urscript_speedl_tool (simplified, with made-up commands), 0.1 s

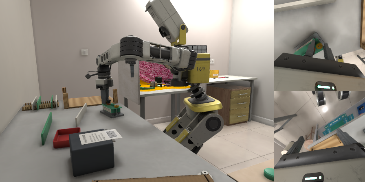R -32 108 1296, 0 100 0, 1 0 -100, 110. L -173 218 990, 0 100 0, 24 0 97, 30. Base. Camera 1022, 0 17 99, 100 2 0

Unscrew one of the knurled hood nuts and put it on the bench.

right: speedl(in_tool([0.000, 0.000, 0.000, 0.00, 0.00, 0.00]), a=5)
right: rq_move(0)
left: speedl(in_tool([0.000, 0.012, 0.001, 0.03, 0.03, 2.06]), a=5)
left: rq_move(180)
set_base([0.000, 0.000, 0.00])
